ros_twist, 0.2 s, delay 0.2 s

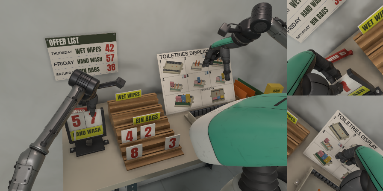R 478 -169 296, 0 0 -100, 100 0 0, 96, tips 15 -12 123, 21 106 124, 4 106 125, -13 107 122, -28 104 102. L 589 264 156, 9 2 -100, -99 8 -9, 0, tips 15 -39 125, 24 -54 126, 7 -53 126, -10 -43 56, -22 -42 51. Base. Camera -26 321 598, 78 -33 -53, -38 -92 1

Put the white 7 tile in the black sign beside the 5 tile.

right_twist: {linear: {x: 0.000, y: 0.000, z: 0.000}, angular: {x: 0.00, y: 0.00, z: 0.00}}
right_gripper: {position: 0.096}
right_thumb: {thumb_x: 0.000, thumb_y: 0.000, thumb_z: 0.000}
right_index: {index_x: 0.000, index_y: 0.000, index_z: 0.000}
right_middle: {middle_x: 0.000, middle_y: 0.000, middle_z: 0.000}
right_ring: {ring_x: 0.000, ring_y: 0.000, ring_z: 0.000}
right_little: {little_x: 0.000, little_y: 0.000, little_z: 0.000}
left_twist: {linear: {x: 0.000, y: 0.001, z: 0.007}, angular: {x: 0.00, y: 0.00, z: 0.00}}
left_gripper: {position: 0.005}
left_thumb: {thumb_x: 0.000, thumb_y: 0.013, thumb_z: -0.003}
left_index: {index_x: 0.001, index_y: -0.008, index_z: -0.004}
left_middle: {middle_x: 0.000, middle_y: -0.013, middle_z: -0.003}
left_ring: {ring_x: 0.000, ring_y: 0.000, ring_z: 0.000}
left_little: {little_x: 0.000, little_y: 0.000, little_z: 0.000}
cmd_vel: {linear: {x: 0.000, y: 0.000}, angular: {z: 0.00}}
